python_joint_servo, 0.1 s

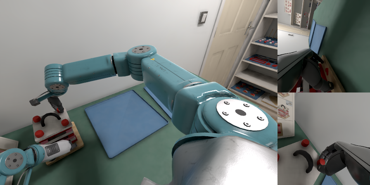R joints 96 42 -97 84 57 -62 64, 641 -260 144, 0 0 -100, 98 -19 0, 18, tips 15 31 124, 24 64 125, 6 64 125. L joints 72 -6 -85 51 92 -37 -81, 540 -167 23, 47 -21 -86, 40 92 -1, 47, tips 10 -4 123, 13 -89 125, 6 -43 73. Torso joints 289. Base. Head -59 37. Camera 119 -74 559, 41 -68 -60, -86 -52 0
right.servo_j([1.680, 0.732, -1.687, 1.471, 0.986, -1.082, 1.114])
right.gripper.move(0.018)
right.move_thumb(0.015, 0.031, 0.124)
right.move_index(0.024, 0.064, 0.125)
right.move_middle(0.006, 0.064, 0.125)
left.servo_j([1.254, -0.102, -1.484, 0.889, 1.597, -0.652, -1.412])
left.gripper.move(0.047)
left.move_thumb(0.010, -0.004, 0.123)
left.move_index(0.013, -0.089, 0.125)
left.move_middle(0.006, -0.043, 0.073)
torso.move(0.289)
base.move(0.000, 0.000, 0.000)
head.move(-1.028, 0.649)

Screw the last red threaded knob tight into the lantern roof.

right.servo_j([1.689, 0.580, -1.700, 1.371, 0.927, -1.392, 1.577])
right.gripper.move(0.003)
right.move_thumb(0.017, 0.039, 0.122)
right.move_index(0.023, 0.060, 0.124)
right.move_middle(0.007, 0.059, 0.123)
left.servo_j([1.244, -0.111, -1.484, 0.861, 1.605, -0.662, -1.433])
left.gripper.move(0.045)
left.move_thumb(0.016, -0.005, 0.124)
left.move_index(0.015, -0.087, 0.126)
left.move_middle(0.006, -0.043, 0.072)
head.move(-1.025, 0.649)
